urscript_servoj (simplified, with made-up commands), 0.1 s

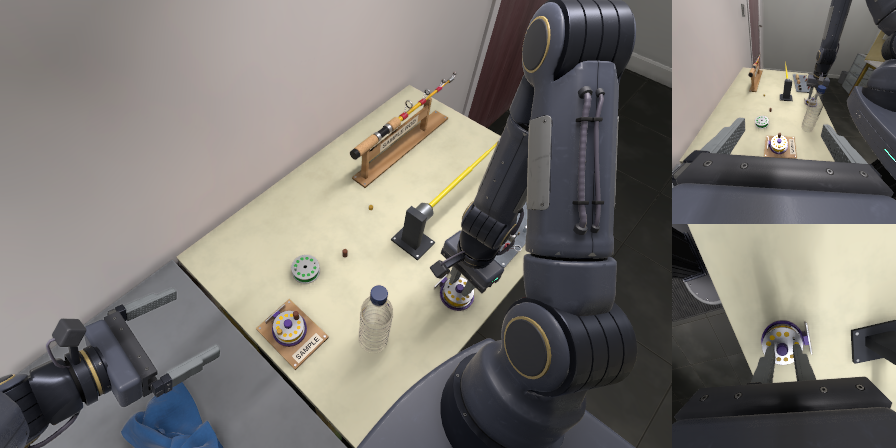R joints 31 38 -17 133 46 -6 11, 238 -363 47, 0 0 -100, 98 -18 -1, 25. L joints 7 41 -8 99 54 74 42, 456 86 277, -8 -93 -35, -100 8 2, 110. Torso joints 539. Base. Camera 122 108 882, 41 -40 -82, -73 -69 -2
right: servoj([0.5495, 0.6672, -0.2938, 2.3250, 0.7946, -0.1022, 0.1941])
right: rq_move(197)
left: servoj([0.1181, 0.7132, -0.1376, 1.7225, 0.9363, 1.2866, 0.7321])
left: rq_move(0)
set_torso([0.539])
set_base([0.000, 0.000, 0.0000])

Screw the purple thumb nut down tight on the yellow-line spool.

right: servoj([0.5040, 0.6797, -0.3409, 2.3234, 0.5561, -0.0866, -0.0415])
set_base([0.000, 0.000, -0.0002])
